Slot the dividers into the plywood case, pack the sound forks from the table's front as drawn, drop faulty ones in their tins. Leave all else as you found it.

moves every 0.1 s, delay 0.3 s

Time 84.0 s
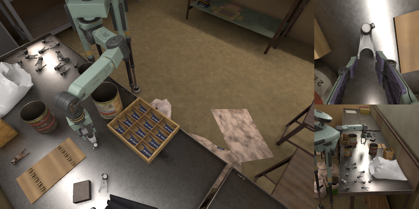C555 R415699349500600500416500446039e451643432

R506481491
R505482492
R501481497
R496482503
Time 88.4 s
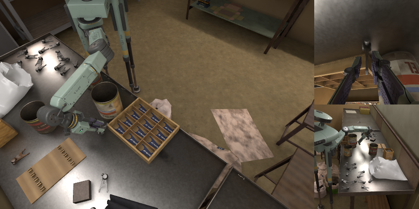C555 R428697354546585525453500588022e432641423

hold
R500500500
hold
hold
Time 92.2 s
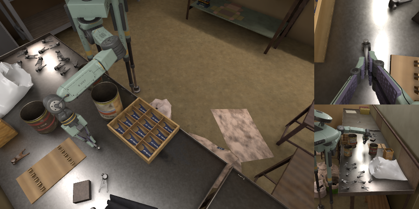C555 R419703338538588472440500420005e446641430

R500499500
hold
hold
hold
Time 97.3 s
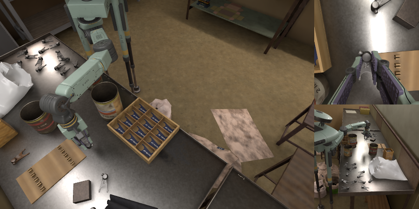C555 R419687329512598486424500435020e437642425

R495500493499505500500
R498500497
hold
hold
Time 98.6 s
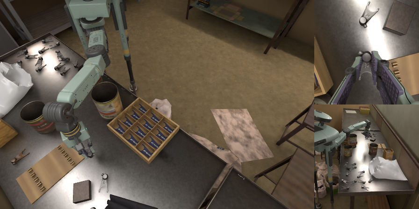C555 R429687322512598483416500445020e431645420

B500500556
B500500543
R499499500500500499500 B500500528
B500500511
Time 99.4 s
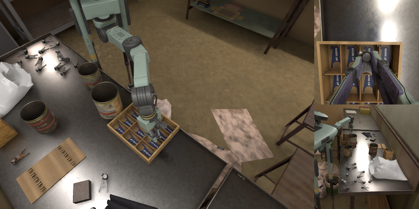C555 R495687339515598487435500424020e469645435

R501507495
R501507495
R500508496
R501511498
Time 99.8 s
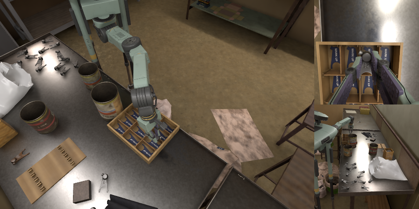C555 R495688339516598487435500424020e468646434

R501515499
R501518499500500500505
R500517500
R500514500
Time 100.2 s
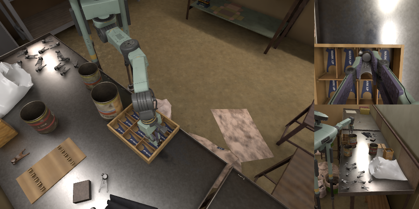C555 R495692337516598487435500424020e467648432

R500510500
R500506500
hold
R500500501
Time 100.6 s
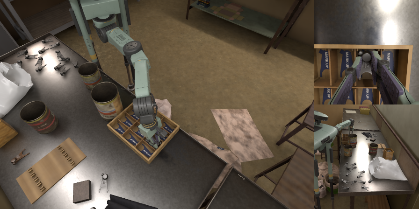C555 R495699337516598487435500424020e469652433

hold
hold
R500500500500500500510
hold
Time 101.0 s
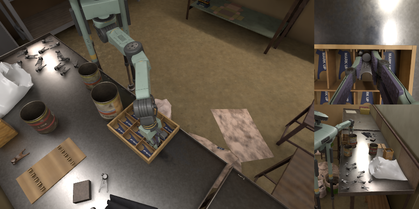C555 R495701337516598487435500424020e470652433

hold
hold
hold
R500500499500500500493
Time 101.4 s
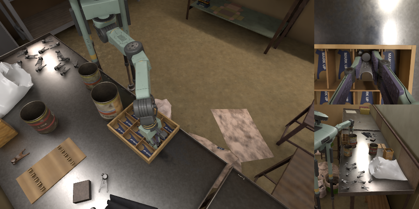C555 R495701337516598487435500424025e470652434

hold
R500496500
R500491500
R500483500
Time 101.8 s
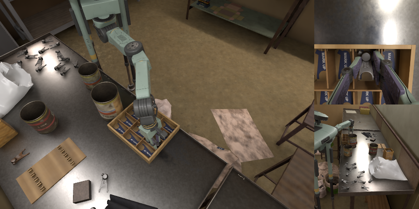C555 R495701337516598487435500424028e470652434

R500478500
R495478505500505500500
R487480513501511499500
R481476521502517498500
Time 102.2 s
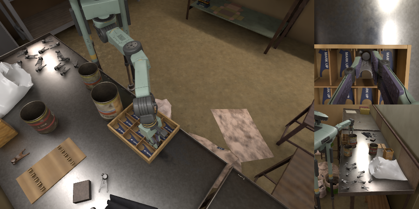C555 R495697337516598487435500424022e469650433

R475470526503521497511
R471467530504524497500
R470466531504525497500
R470466530504525497500
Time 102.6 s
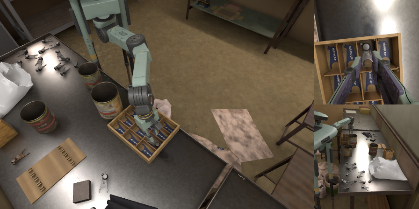C555 R490687342515598486425502434022e475644439

R469465531504526497500
R470466531504525497500
R470467531504525497500
R468471532504525497500e506493514
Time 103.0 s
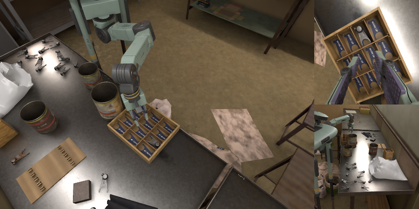C555 R478673355516597484407510466033e482633451

R466475534504526497500e508499511
R466481535504526497500e506497512
R465486537504526496500e505495513
R463492538504526496500
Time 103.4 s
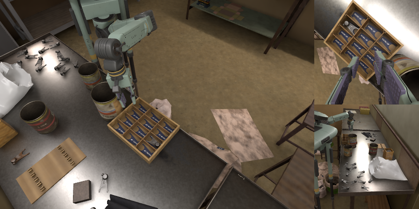C555 R464658369515597483401516503033e485627460

R461497540504526496500
R461500539504525497500
R462500539504525497500
R462500539504525496500
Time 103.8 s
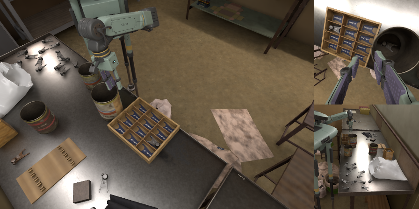C555 R449652385515597482412521541033e487625466

R461500540504525496500
R460500539504525496500
R461500539504525496500
R462501539504525496500
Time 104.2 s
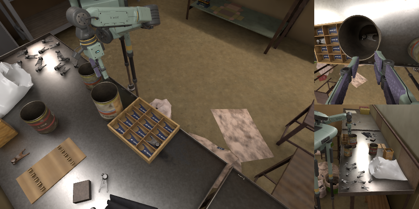C555 R433652402514597480434524571033e489624469

R462501539504525496500
R461504539504526496500
R461508539504526495500
R463513538504526495500
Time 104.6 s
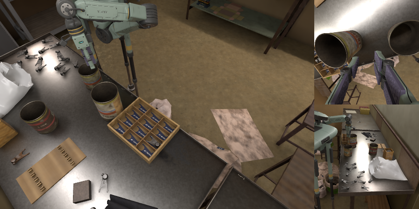C555 R417652419514597480466524591033e486622466

R464519536503526496500
R465525535503527496500e476501473
R467529533504526495500
R469532532504525495500e468504469
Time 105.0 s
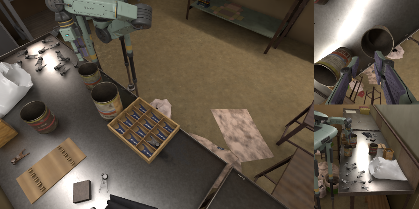C555 R401655435514597479505521598033e479620459

R469534531503525495500e461512461
R470534531503525496500e454515460
R469533531504525495500e446517460
R470532530503524495500e444512469
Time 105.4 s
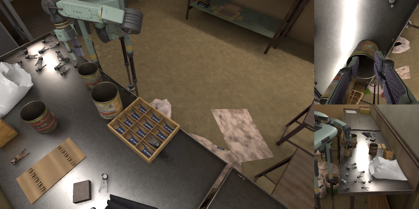C555 R387667450513597477543515589033e467620447

R470533531503524495500e441510476
R474528527503521496500e443517479
R479523522503518497500e452517485
R485516515502512498500e468509492
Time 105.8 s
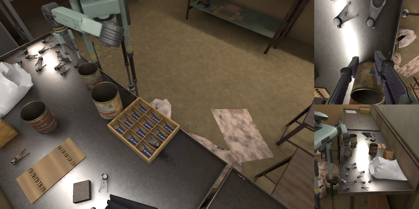C555 R374682463513596476574507567033e444625432

R491509509501507499500
R496504504
hold
hold
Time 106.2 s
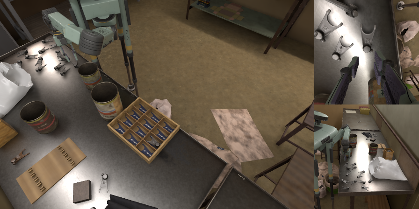C555 R364692473512596476589500546033e423630426

R501504500
R501510501500501501500
R502514501
R502515500
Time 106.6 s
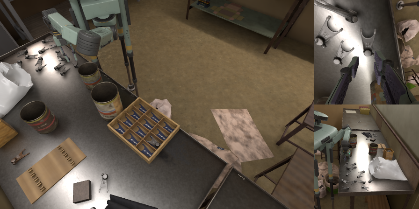C555 R363693474512596476590500544033e421630425

R501514500
R500512500
R500508500
R500505500
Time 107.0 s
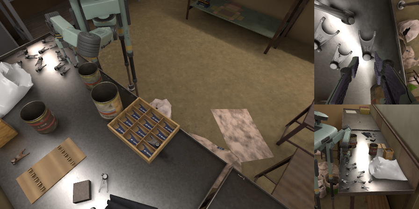C555 R364699474511596476590500543033e421632425

hold
hold
R500500500500500500476
hold
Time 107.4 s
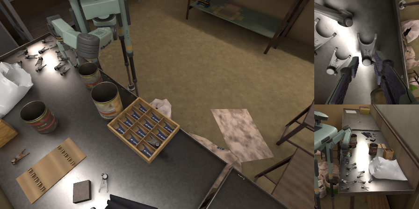C555 R364703474511596476590500543033e420633424

hold
hold
hold
hold
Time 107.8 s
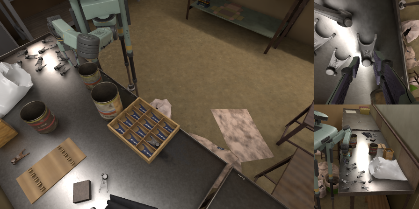C555 R364703474511596476590500543027e420633424

hold
hold
R500493500
R500485500
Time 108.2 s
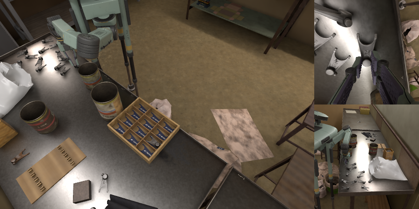C555 R364703474511596476590500543019e420633424

R500477500
R500473499
R504472495
R509472490500499499500
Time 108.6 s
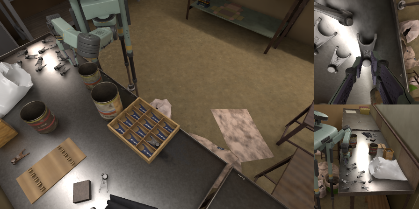C555 R364700474511597476590501543019e421632424

R516470481500498500500
R521467473500497500500
R526466469499497499500e546501509
R527467469499497499500e546496515
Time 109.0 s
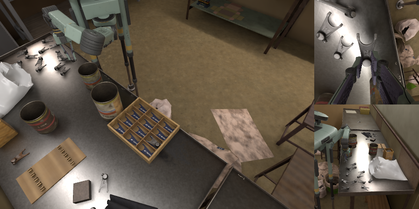C555 R366687472511597476590500543019e426630426

R527466468499497499500e548492521
R527467468499497499500e544490524
R527467467499497499500e541486529
R527467467e535489527
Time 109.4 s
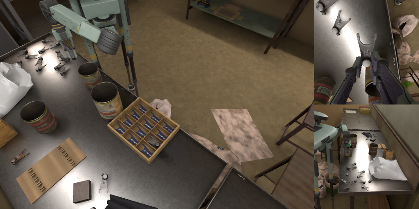C555 R376673459512597477588501547019e446631429

R528470466499498499500e532491527
R529474464499497500500e529490529
R531478462499496500500e527491530
R532485462499497499500e522496524
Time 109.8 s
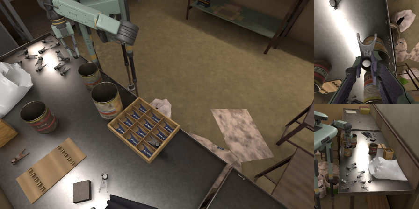C555 R388658445513597477586500550019e464627440

R533491460499498499500e519501519
R534495458499497500500e517506514
R534499458499497500500e515506512
R533501459499498499500e512498516
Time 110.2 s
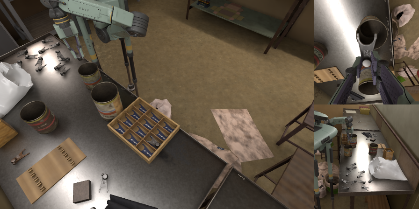C555 R401649429514596478584500554019e476624452

R533501459498498499500e509498513
R534500458498497500500
R534501458499497500500
R533501458499497499500
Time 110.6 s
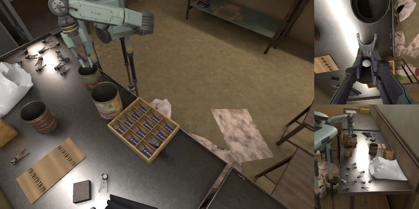C555 R416648411515596478582500557019e482625458

R533501457499497499500
R533501458498498500500
R533501458498498500500
R533501458499497499500
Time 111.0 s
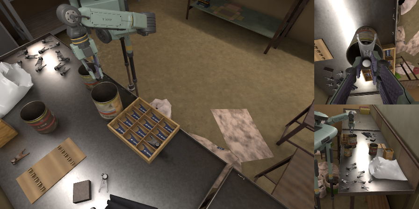C555 R432648393516596478579500561019e484628458

R533500457499497499500
R533501457498498499500
R533504457498498499500
R532508458498497499500
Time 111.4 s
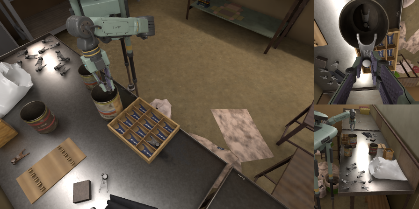C555 R446648375517596479577501564019e482629455

R531515459499497499500
R528523461499497499500
R525532465498497499500
R523538468498498499500
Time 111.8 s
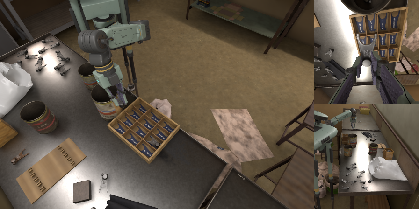C555 R461649357518596478574501567019e476631447

R520541472498498499500
R519544473499497500500
R517543474499497500500
R516542475499498499500
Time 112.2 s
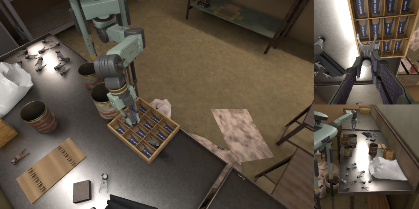C555 R473662343519596479572501570019e471637439

R514536478499498499500
R510529482
R505519488499499499500
R501510493
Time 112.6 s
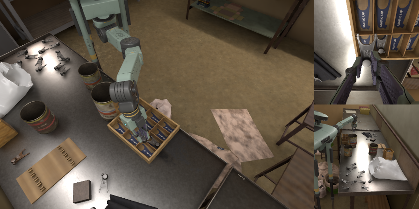C555 R482680332520596479569502573019e465646432

R500504496
hold
hold
hold
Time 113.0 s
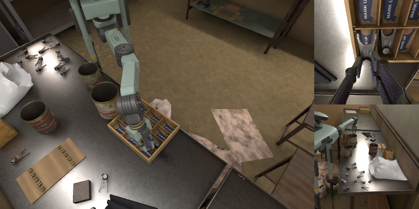C555 R486689327521595479567502574019e458650427

hold
hold
R499500500
R499499499
R499499499
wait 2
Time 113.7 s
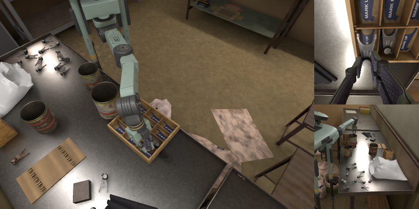C555 R486689327521595478567502574019e457650427

hold
R500503501
R501506501500499500500
R502510500
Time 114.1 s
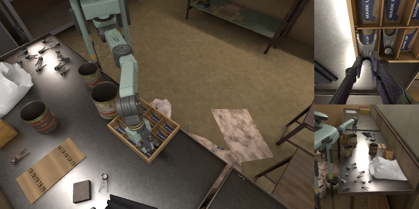C555 R485689326521595478567502574019e456650426

R501513500501499501500
R500516500
R499517500501500500506
R500516500501500500500
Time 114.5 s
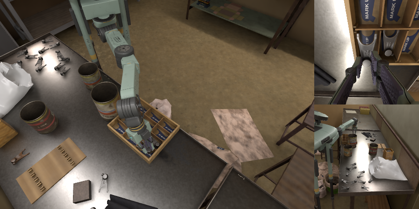C555 R486692326521595479566502575019e458652427

R500513500501500501500
R500509500
R500505500
R500502500
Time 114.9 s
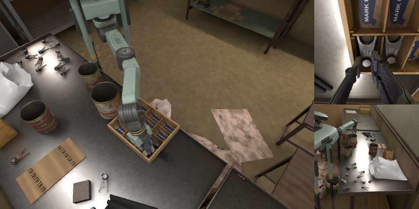C555 R486699326521596481566501575019e459655426

hold
hold
R500500500500500500510
hold
hold
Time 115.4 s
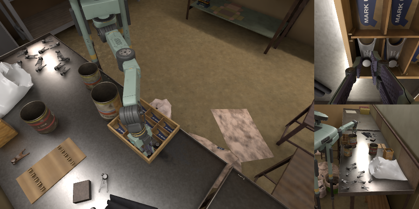C555 R486701326520596481566501575019e459656426

hold
R500501500500500500494
hold
R500498500
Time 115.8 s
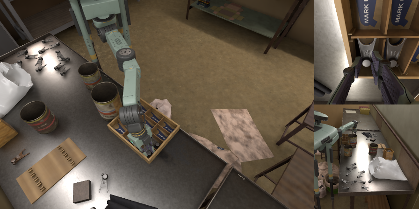C555 R486701326520596481566501575025e460656426

R500492500
R500485500
R500479500
R497478503501501500500
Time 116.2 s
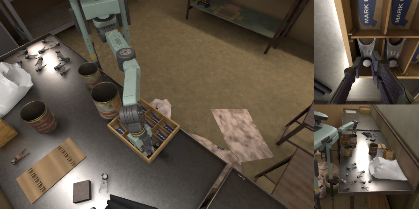C555 R486701326520596481566501575020e460656426

R491481508501502500500
R487482514502503499500
R482477523502505499500
R474471529503507500512e532488523
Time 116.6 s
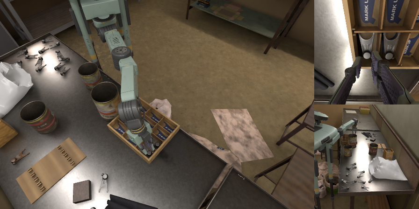C555 R485693327520596481567501575021e455652425

R472467532504508501500
R471466531504509501500
R471467532504509500500
R471467532504508500500
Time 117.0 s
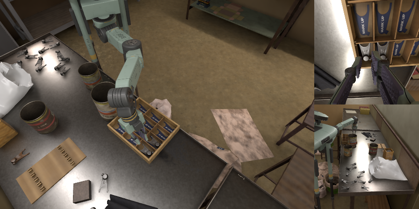C555 R477683336520596482572498570021e469647434

R471466532504508501500
R470467532504508501500
R469469534504508500500
R467473535504509500500
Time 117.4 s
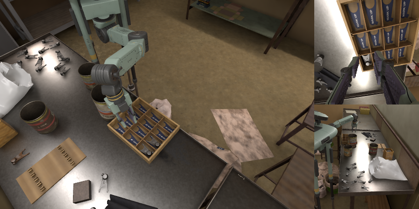C555 R465668350518597484580495560032e475640441

R466480536503509501500
R465486538503508501500e505495508
R464491540504508501500e505491511
R462497541504509501500e504486514
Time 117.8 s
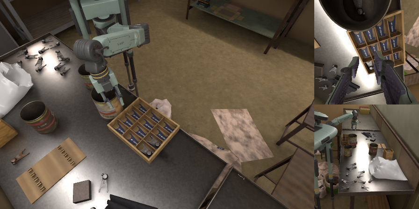C555 R452655364517598487587492549033e477633447

R462500541504509501500e503489511
R463502541504508501500
R463504539504508501500
R463505540504508501500
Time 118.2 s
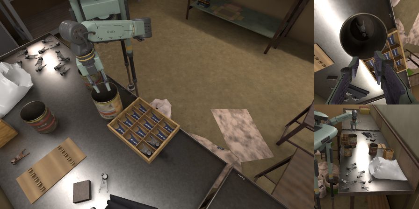C555 R436651381515598488592491537033e479628452

R463505540504508501500
R463506540503509501500
R462506540503509501500
R462506541504508502500
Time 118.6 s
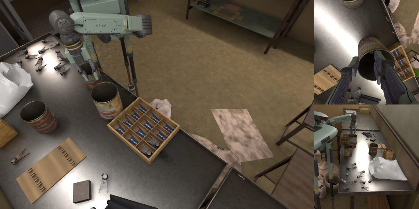C555 R420652399513599491596489525033e480626454

R462506540504508502500
R462507540503509501500e485499486
R462507541503509501500
R462507540503508502500
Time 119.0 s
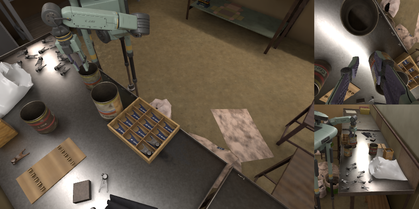C555 R405655416511599493599489512033e477625452

R463506540503508502500
R463506540503508502500e472495484
R462506541504509502500e465503475
R462506540503509502500e460506473
